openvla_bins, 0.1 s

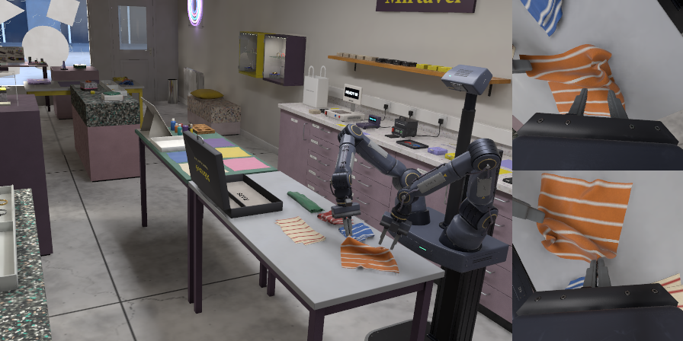R 387 261 2053, 15 98 10, -98 16 -10, 2. L 521 294 1965, -27 89 37, 88 39 -28, 38. Base. Camera 1774, 4 -95 -30

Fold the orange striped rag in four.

128 128 128 128 128 128 7 128 124 126 128 128 126 87 128 128 128
